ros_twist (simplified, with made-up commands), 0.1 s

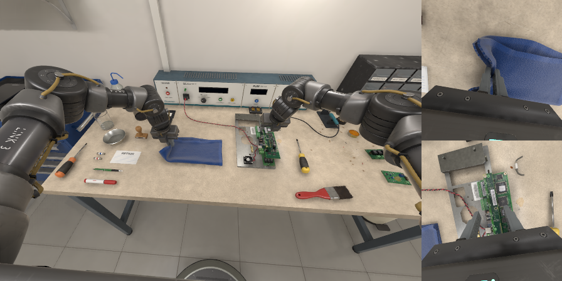R 726 -231 958, 41 1 -91, 3 -100 0, 51. L 643 236 906, 17 -4 -99, -1 -100 4, 7. Camera 129 5 1506, 67 5 -74, 7 -100 0

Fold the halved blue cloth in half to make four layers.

right_twist: {linear: {x: 0.000, y: 0.000, z: 0.000}, angular: {x: 0.00, y: 0.00, z: 0.00}}
right_gripper: {position: 0.051}
left_twist: {linear: {x: -0.007, y: -0.158, z: 0.023}, angular: {x: 0.42, y: -0.15, z: 0.03}}
left_gripper: {position: 0.006}
